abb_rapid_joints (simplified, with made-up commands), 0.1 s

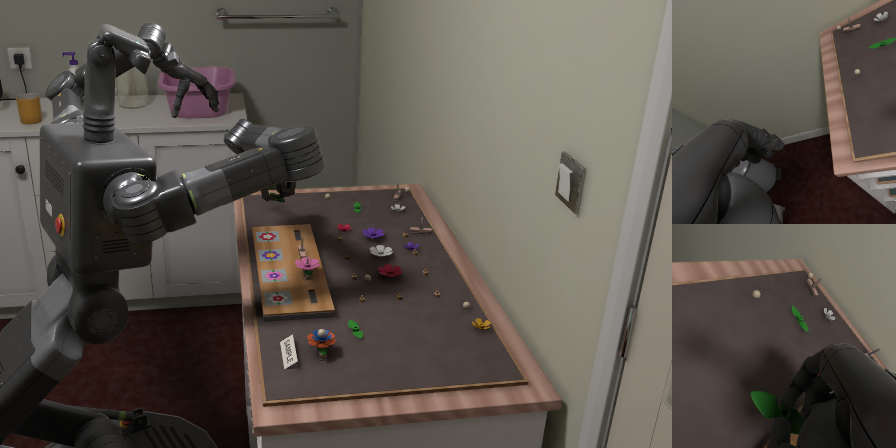R joints 113 13 -102 106 -116 79 -83, 490 40 89, 0 1 -100, 100 2 0, 3, tips 18 33 106, 18 58 108, 6 44 67, -10 41 60, -21 41 54. L joints 118 79 -70 123 -91 95 -137, 401 339 264, 0 0 -100, -100 0 0, 96, tips 15 12 123, 21 -106 124, 4 -106 125, -13 -107 122, -28 -104 102. Torso joints 202. Base. Camera -379 -1551 893, 50 75 -43, 84 -54 2
T_ROB_R: MoveAbsJ [112.8,13.1,-102.3,105.6,-116.0,78.8,-83.5], v10, fine, tool0;
T_ROB_R: g_MoveTo 3.0;
T_ROB_R: Set_thumb [17.9,33.3,106.5];
T_ROB_R: Set_index [18.3,58.3,107.8];
T_ROB_R: Set_middle [6.3,44.3,67.2];
T_ROB_R: Set_ring [-9.6,41.0,60.0];
T_ROB_R: Set_little [-21.3,40.8,54.2];
T_ROB_L: MoveAbsJ [118.2,79.1,-70.0,122.5,-90.9,94.8,-137.2], v10, fine, tool0;
T_ROB_L: g_MoveTo 96.0;
T_ROB_L: Set_thumb [15.1,12.0,123.1];
T_ROB_L: Set_index [21.1,-105.6,124.2];
T_ROB_L: Set_middle [4.0,-106.2,125.3];
T_ROB_L: Set_ring [-12.6,-106.9,121.5];
T_ROB_L: Set_little [-28.2,-104.4,102.2];
Set_torso [201.6];
Set_base [0.0,0.0,0.0];

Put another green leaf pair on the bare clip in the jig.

T_ROB_R: MoveAbsJ [115.2,20.0,-102.2,112.5,-114.1,83.9,-78.2], v300, fine, tool0;
T_ROB_R: g_MoveTo 0.2;
T_ROB_R: Set_thumb [17.9,35.3,105.7];
T_ROB_R: Set_index [19.0,55.3,106.8];
T_ROB_R: Set_middle [6.3,44.4,67.2];
T_ROB_R: Set_ring [-9.7,40.9,59.4];
T_ROB_R: Set_little [-20.9,40.8,54.0];
T_ROB_L: MoveAbsJ [118.2,79.0,-70.0,122.5,-90.9,94.8,-137.2], v10, fine, tool0;
